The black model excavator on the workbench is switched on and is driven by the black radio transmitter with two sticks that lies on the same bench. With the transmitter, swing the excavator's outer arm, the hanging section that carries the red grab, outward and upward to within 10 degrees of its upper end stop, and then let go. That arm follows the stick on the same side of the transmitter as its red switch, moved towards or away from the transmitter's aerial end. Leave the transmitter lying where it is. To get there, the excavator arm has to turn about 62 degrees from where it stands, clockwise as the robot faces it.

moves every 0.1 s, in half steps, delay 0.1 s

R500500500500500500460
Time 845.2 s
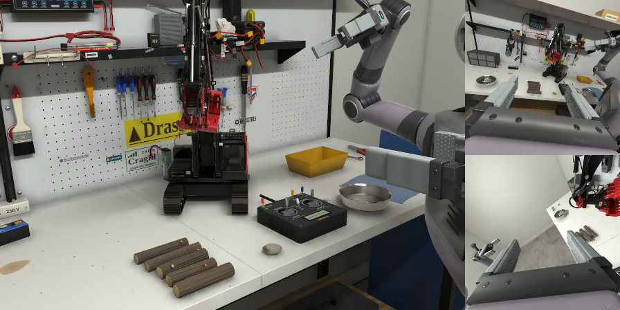C517 R552513487423530444458542580094e591557557 L544533357448506585586500552094e583601309

R495512502501504496460
R485534505506512489460
R477558511510522482500
R475578517510530476500
R476592519508536471460
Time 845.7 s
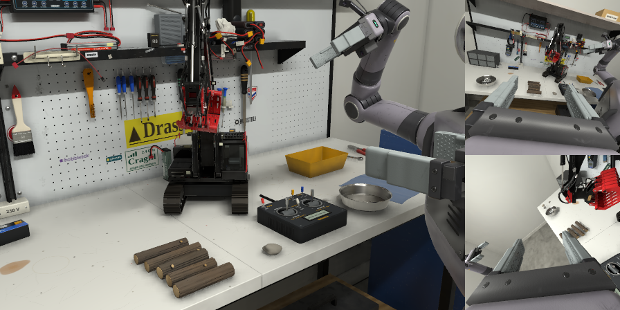C517 R548524489420542457474541587054e593557558 L544533357448506585586500552094e583601309

R479604522507540467460
R483608524506542466460
R487608525502542465460e512502508
R491610525499542466472e513500507
R496610524499542466500e513496507
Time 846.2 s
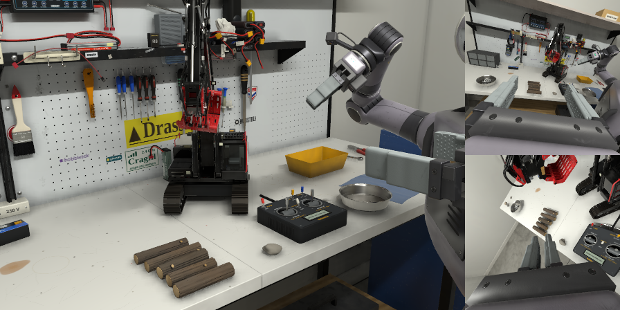C517 R544552495426567488521539590014e595558559 L544533357448506585586500552094e583601309

R496612524499542466500e504500501
R499612527499542466500e502502501
R501616528500544468500e496506499
R505618529502546471500e496504499
R505610529504542476500e491514497
